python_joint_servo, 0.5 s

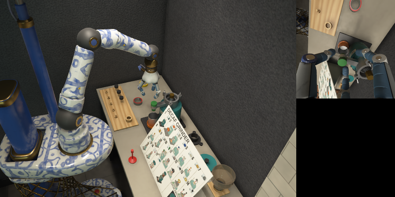R joints -60 27 -30 100 15 57 18, 432 271 1028, 1 -1 -100, 99 11 1, 59, tips 0 -38 147, 32 19 147, -32 18 147. Torso joints 576. Base. Camera 330 -799 1957, 6 74 -67, 100 -6 2
arm.servo_j([-1.049, 0.470, -0.531, 1.739, 0.255, 1.003, 0.313])
arm.gripper.move(0.059)
arm.move_thumb(0.000, -0.038, 0.147)
arm.move_index(0.032, 0.019, 0.147)
arm.move_middle(-0.032, 0.018, 0.147)
torso.move(0.576)
base.move(0.000, 0.000, 0.000)

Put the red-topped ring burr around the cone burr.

arm.servo_j([-1.186, 0.641, -0.474, 1.603, 0.317, 0.980, 0.500])
arm.gripper.move(0.073)
arm.move_thumb(0.000, -0.045, 0.147)
arm.move_index(0.038, 0.023, 0.146)
arm.move_middle(-0.039, 0.022, 0.147)
